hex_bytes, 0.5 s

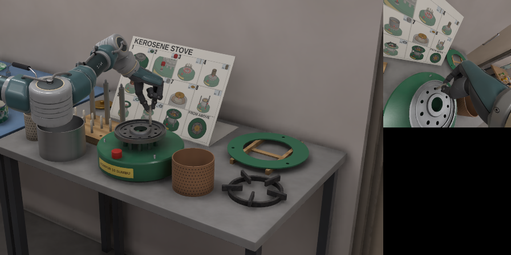R -116 667 1670, 5 100 2, 90 -6 43, 0, tips 15 36 124, 16 55 126, 6 44 66, -10 41 59, -21 40 54. Base. Camera 840, 0 40 91, 100 -1 0

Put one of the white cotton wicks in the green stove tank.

8187F185C7CC83E802FFF800800800800800800800800800800800800800800800800800800
